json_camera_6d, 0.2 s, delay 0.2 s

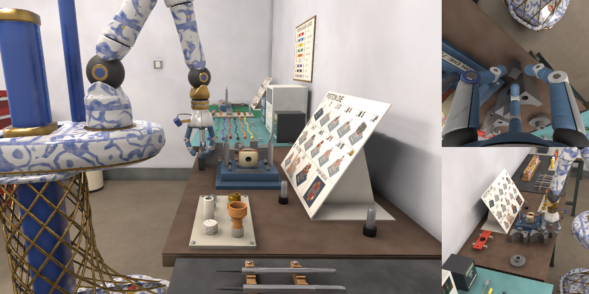R -67 18 1079, 1 97 23, -17 -23 96, 36, tips 0 -26 147, 23 13 147, -22 12 146. Base. Camera 337, -1 -97 -24
{"arm": {"position": [-0.067, 0.018, 1.079], "rotation": [-0.985, 0.048, -0.164, -0.171, -0.229, 0.958], "gripper": 0.036, "thumb": [0.000, -0.026, 0.147], "index": [0.023, 0.013, 0.147], "middle": [-0.022, 0.012, 0.146]}, "base": [0.000, 0.000, 0.000]}

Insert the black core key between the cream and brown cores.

{"arm": {"position": [-0.068, 0.030, 1.082], "rotation": [-0.985, 0.049, -0.165, -0.172, -0.227, 0.959], "gripper": 0.038, "thumb": [0.000, -0.026, 0.147], "index": [0.023, 0.013, 0.147], "middle": [-0.024, 0.016, 0.147]}, "base": [0.000, 0.000, 0.000]}
